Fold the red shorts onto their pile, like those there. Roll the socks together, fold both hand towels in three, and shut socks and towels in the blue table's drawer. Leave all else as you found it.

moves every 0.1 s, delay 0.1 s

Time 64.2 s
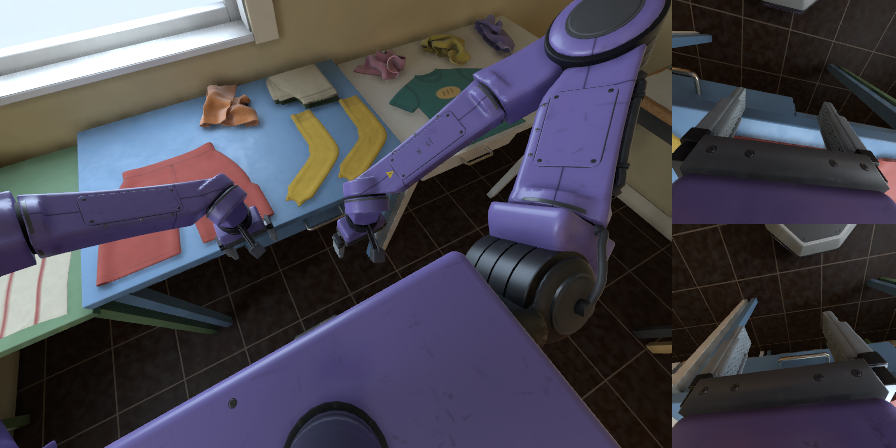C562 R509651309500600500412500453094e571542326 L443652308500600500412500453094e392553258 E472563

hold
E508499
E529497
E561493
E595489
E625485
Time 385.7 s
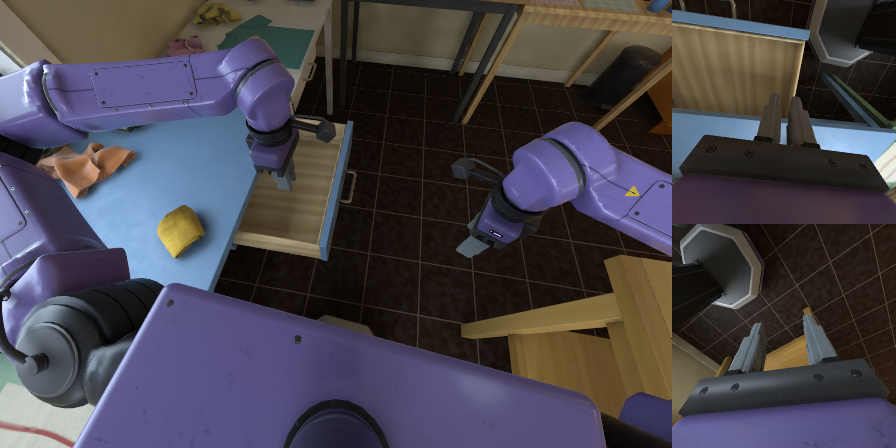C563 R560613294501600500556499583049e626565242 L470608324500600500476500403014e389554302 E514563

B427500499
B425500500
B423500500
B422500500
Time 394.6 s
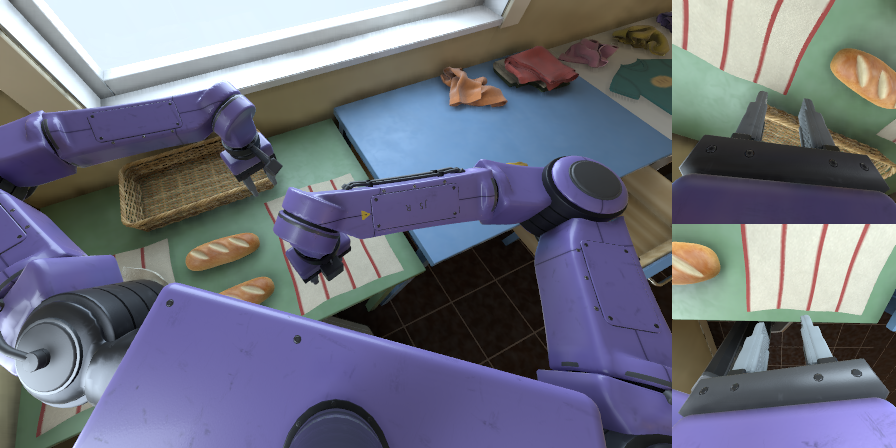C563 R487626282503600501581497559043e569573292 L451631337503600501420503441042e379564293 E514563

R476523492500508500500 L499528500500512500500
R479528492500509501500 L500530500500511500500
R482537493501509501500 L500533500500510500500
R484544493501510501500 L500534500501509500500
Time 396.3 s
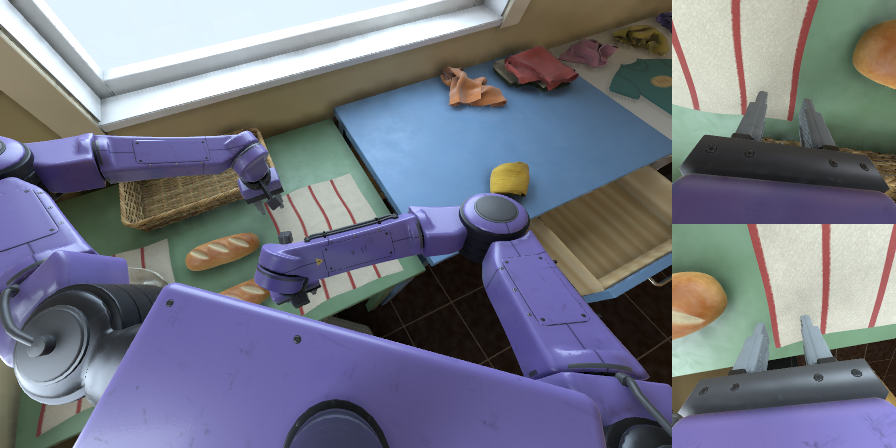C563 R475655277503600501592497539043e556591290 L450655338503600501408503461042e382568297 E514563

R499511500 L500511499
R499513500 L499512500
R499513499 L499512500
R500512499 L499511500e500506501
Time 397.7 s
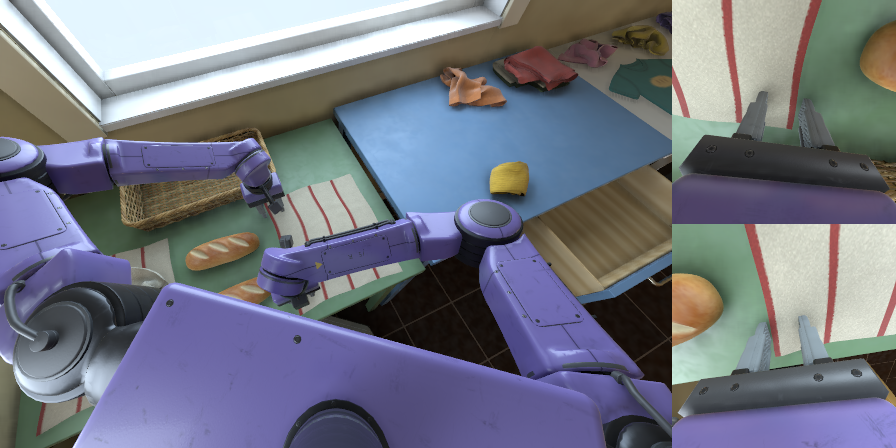C563 R475660278503600501592497539037e556594290 L450660338502600501408502461038e383570299 E514563

R504503502 L503503501
R506503503500501499495 L504503501500500499493
R506503503 L505503502
R505503503500500499495 L504503502500500499497
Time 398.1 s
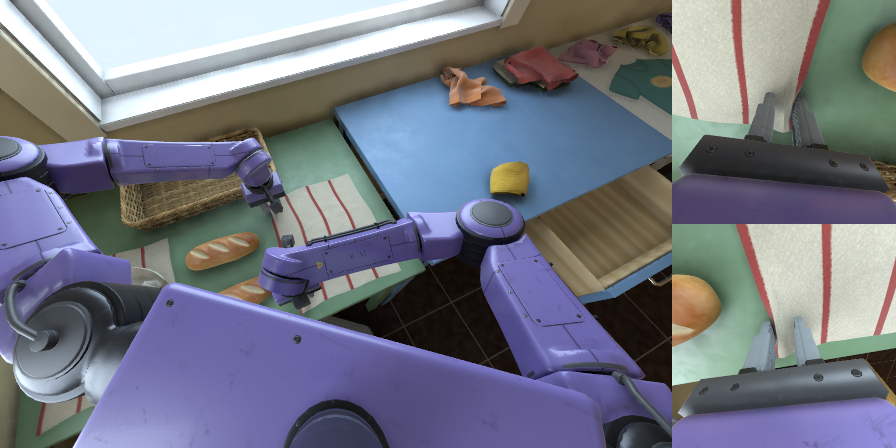C563 R475660278503600501592497539027e556594290 L451660338503600501408503461027e383570299 E514563

R505503503 L505503502
R505503503500500500496 L505503502500500500494
R506503503 L506503502
R505503503500500500495 L504503502500500500496
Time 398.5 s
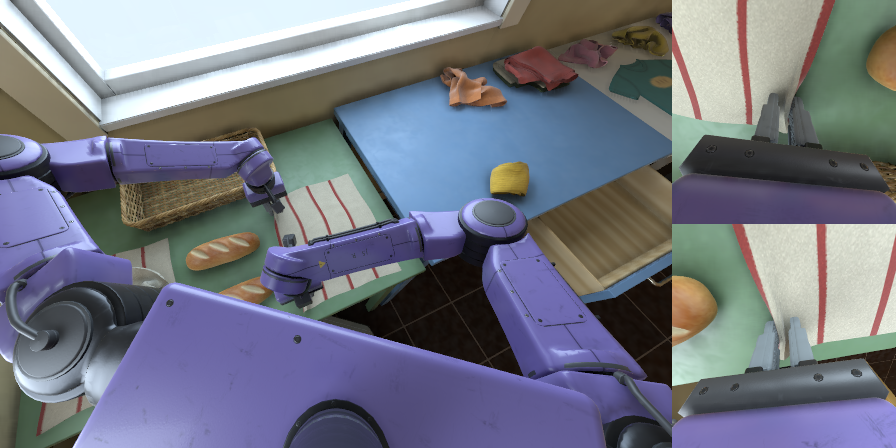C563 R477660278503600501592497539018e558594290 L452660339503600502408503461017e384570300 E514563

R504503502 L503503502
R504503502500500500497 L502503502500500500496
R504503502 L503503502
R505503502500500500497 L503503502500500500497
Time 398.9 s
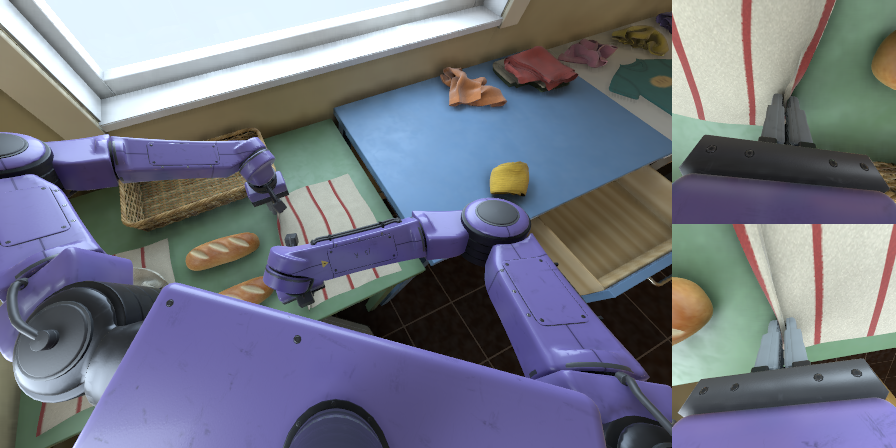C563 R478660279503600502592497539009e559594290 L453660339503600502408504462008e385570301 E514563

R505503503 L504503502
R505504503 L504503502
R505504503 L504503502
L504503502
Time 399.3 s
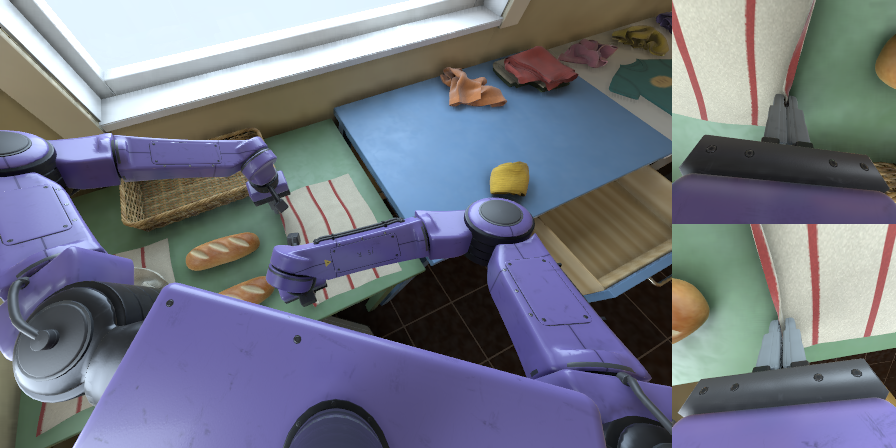C563 R479660279503600502592497539007e560593290 L454660340503600502408504462004e386570302 E514563

R504503502 L503503502499500500490
Re502505498
hold
hold
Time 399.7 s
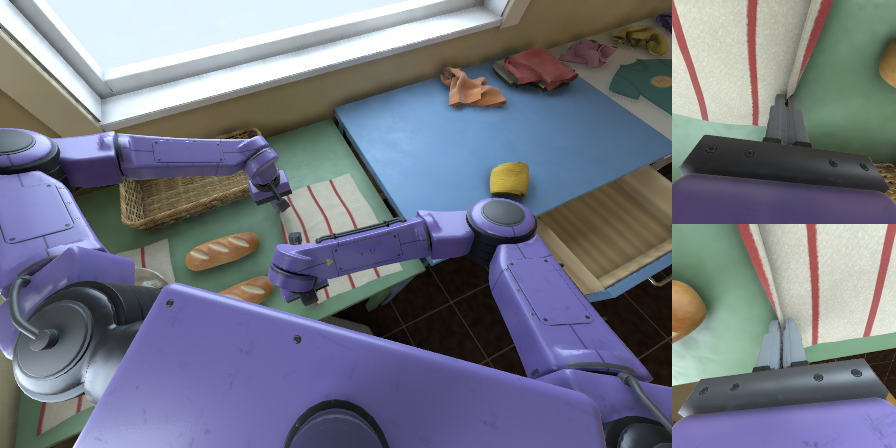C563 R479660280503600502592497539007e561594290 L455660340503600501408504462002e386570302 E514563

hold
hold
R502501501 L501501500500500501500
R504499502499500500500 L502499501
R505495502499500501500 L504495502499500502500
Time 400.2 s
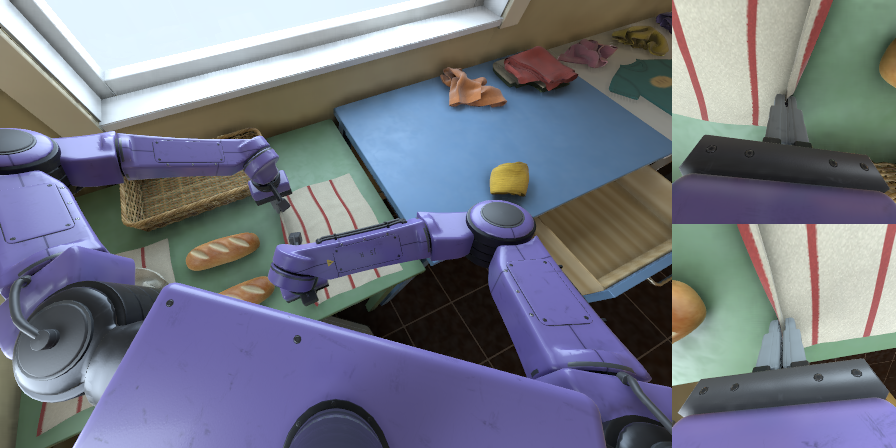C563 R480660280503600501592497539007e561594290 L455660340503600501408503462002e387570302 E514563

R507490503499500503500 L506490503499500503500
R508486503498500504500 L508486503498500504500
R510485504498500505500 L510484503498500505500
R511485504498500505500 L511484504498500505500
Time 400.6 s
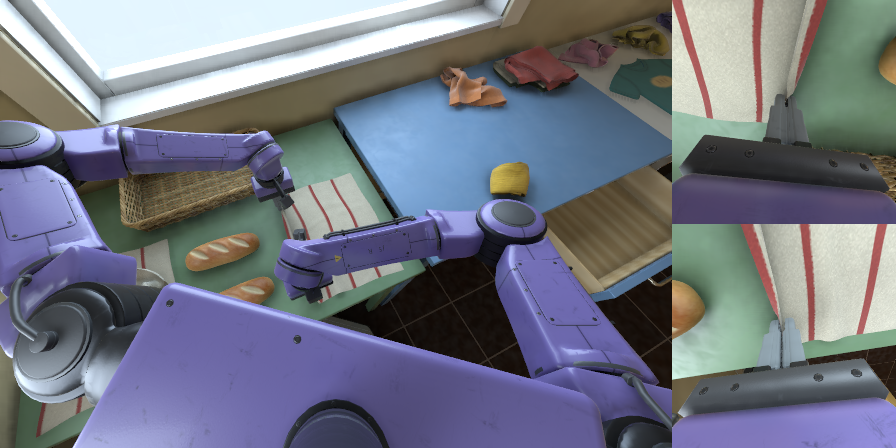C563 R482657280499600500592501539006e566594289 L457657340499600500408499462002e389568305 E514563

R512485505498500505500 L512485505498500506500
R512486505498500505500 L513486505497500506500
R512486505497500506500 L513487505497500506500
R513488505497500507500 L514487506497500507500
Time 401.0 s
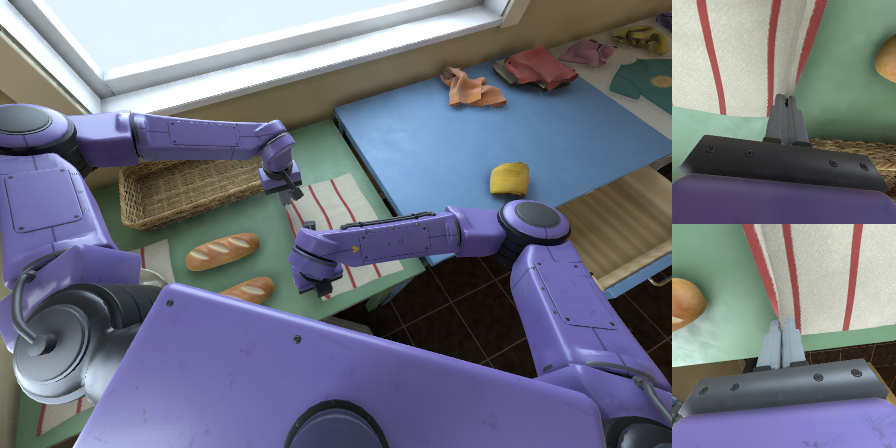C563 R485652282494600498592506539006e571593288 L460652342494600497408493462002e394566308 E514563

R514488506497500508500 L514488506497500507500
R515489506496500508500 L515488506497500508500
R515490506496500509495 L515490506497500509500
R515492506496500509500 L515492506496500510500
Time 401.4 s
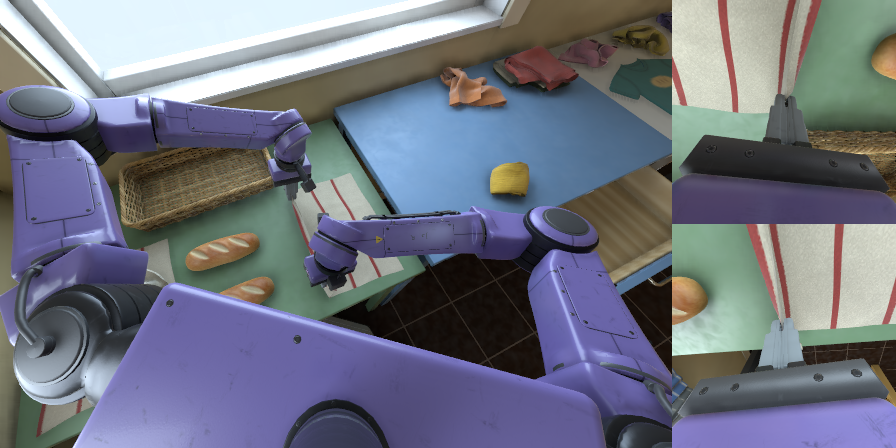C563 R490649284485599494591516538002e580593286 L465649344486599494409484462002e401563313 E514563

R515495506496500510500 L515495506496500510500
R515500506496500510500 L515499506496500510500
R515504506495500510500 L514504506496500510500
R514509506495500511500 L514508505496500511500
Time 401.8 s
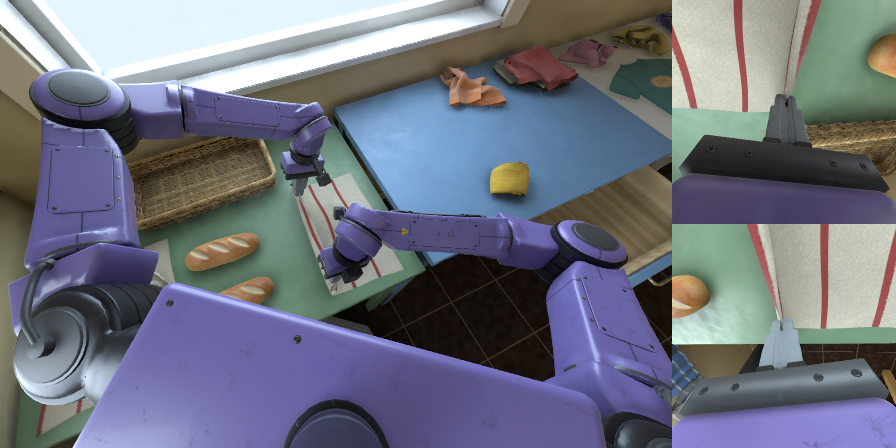C563 R495647286474596489588529537002e592596279 L470647346474596489412471463002e415561319 E514563

R513511506495500511500 L513511505496500511500
R513512505496500510500 L513512505496500510500
R513512505497500509500 L513512505496500509500
R513512505497500508500 L513512505497500508500
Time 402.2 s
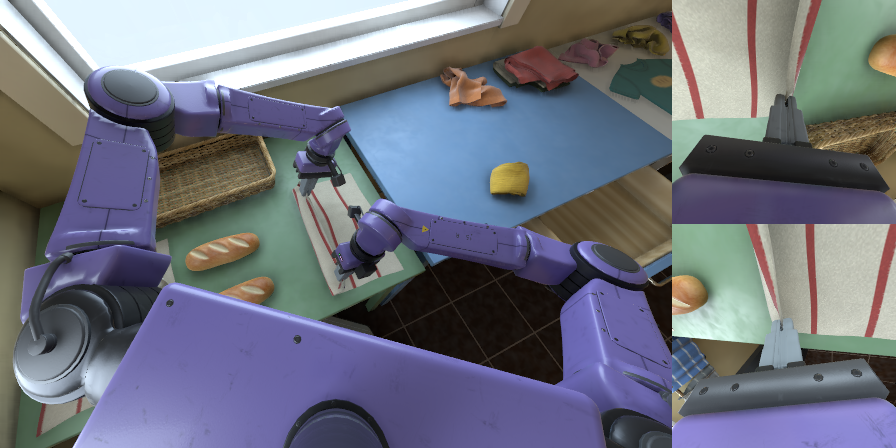C563 R499651288463592484584540536002e599601272 L474651348463592484416460464002e428563322 E514563

R513513505497500507500 L513512505498500507500
R512512505497500506500 L512512505498500506500
R511512504498500505500 L510512505498500505500
R508510503499500505500 L508510504498500504500
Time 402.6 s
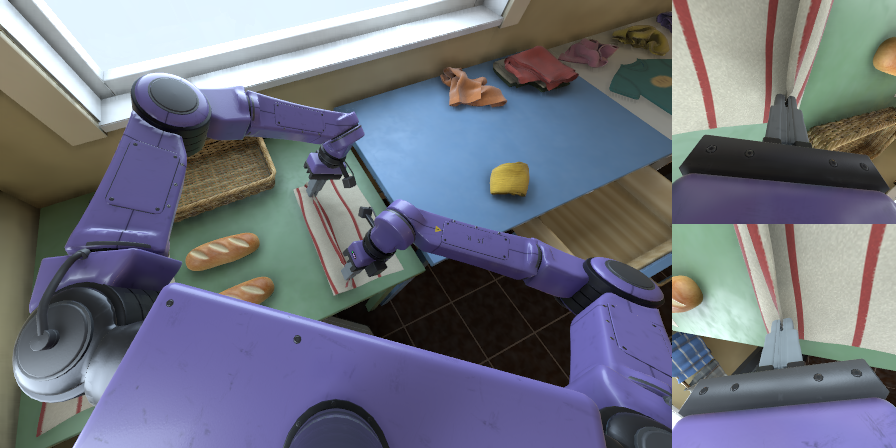C563 R503655289457588481581547534002e604603266 L478655349456588482419453466002e438566323 E514563

R506508502499500504500 L506508502499500503500
hold
R502502501 L502502500
hold
